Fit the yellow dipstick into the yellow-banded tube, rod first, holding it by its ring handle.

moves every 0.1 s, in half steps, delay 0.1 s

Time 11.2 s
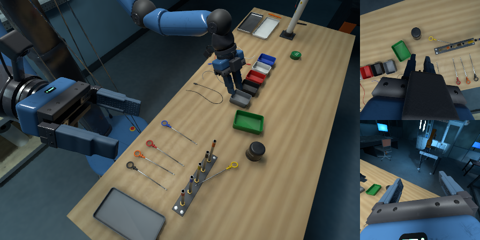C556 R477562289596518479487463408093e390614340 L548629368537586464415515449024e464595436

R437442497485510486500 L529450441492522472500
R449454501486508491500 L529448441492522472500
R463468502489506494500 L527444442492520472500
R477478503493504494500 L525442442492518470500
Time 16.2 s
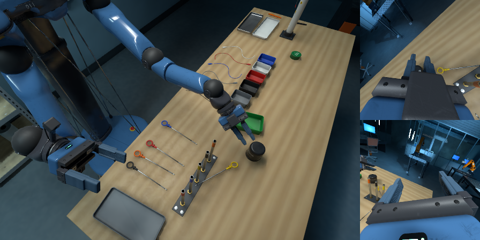C556 R459611288594502467472451417093e384680340 L562662336558551437423558476024e468640425

R500544500e498544502 L498542500e500546502
R500542500e498542500 L500542500e500544502
R500540502e500542500 L500542500e500544502
R500540502e500542500 L500540500e500544502
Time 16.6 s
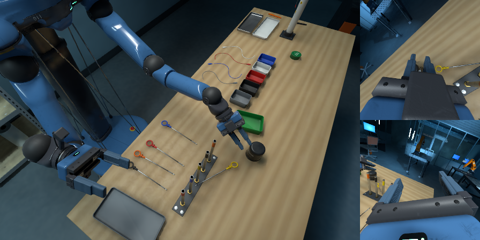C556 R460621288594502467472451417093e384690340 L562672336558551437423558476024e468649425

R498542500e498542500 L500542500e500544502
R498544500e498542502 L500544500e500544502
R500542500e500542500 L500540500e500544502
R500540500e500542500 L500540500e500546502
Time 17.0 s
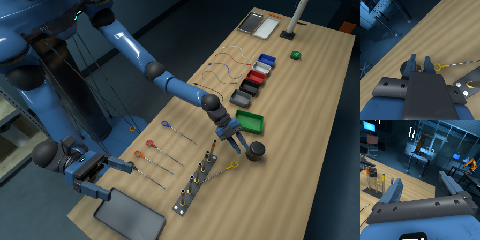C556 R459630288594502467472451417093e384699340 L562682336558551437423558476024e468659425

R500542500e500542500 L500542500e500546502
R500542500e500542500 L500542500e500544502
R500538502e500540498 L500538500e500544502
R500530502e504536493 L500530500e500542500
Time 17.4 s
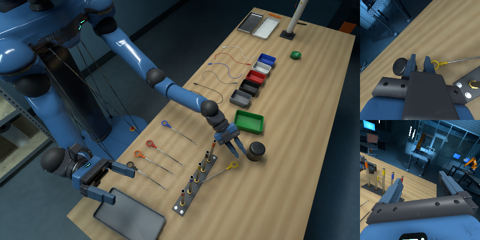C556 R460640288594502467472451417093e384709340 L562691336558551437423558476024e468669425

R500524500e503528495 L500522502e500534500
R500516500e500518498 L500516502e500522502
R498510502e498512502 L500512500e500512502
R498506502
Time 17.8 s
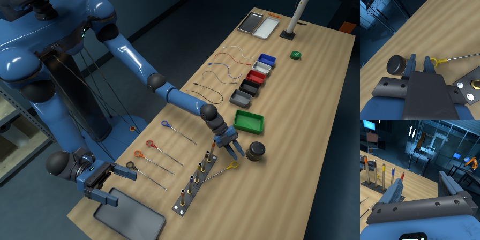C556 R460645288594502467472451417093e385715339 L562697336558551437423558476024e468676425

L498502500
hold
hold
hold
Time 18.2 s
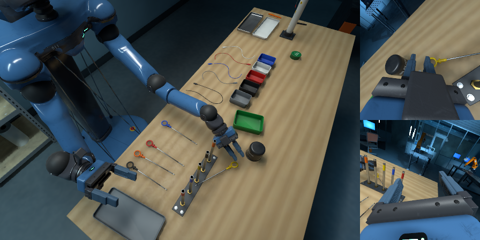C556 R459646288594502467472451417093e385716339 L562697336558551437423558476024e468676425

L501506494
L503512488
L501518486
L501524488
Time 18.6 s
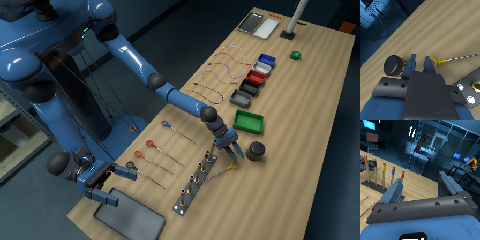C556 R459646288594502467472451417093e385716339 L562699334558551437423558476024e468674424

L500524492
L499524496
L500522498
L500516500
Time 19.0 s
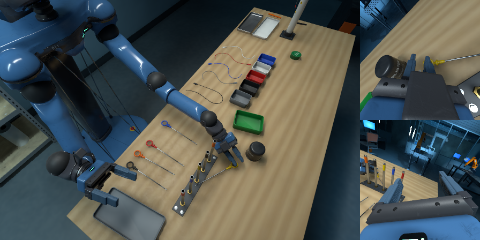C556 R459646288594502467472451417093e385716339 L562704332558551437423558476024e469670423

L500512500
L500508502
L501502506
L499502512500500502500
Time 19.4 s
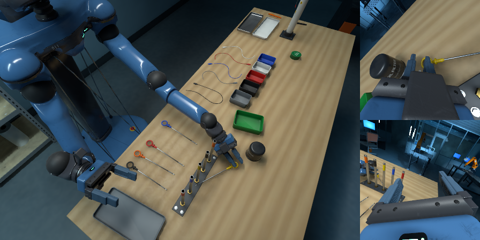C556 R459646288594502467472451417093e385716339 L562707332558551437423558476024e469669423

L500502520501500504500
L500502527501498506500
L500502537502498509500
L499502545502500509500
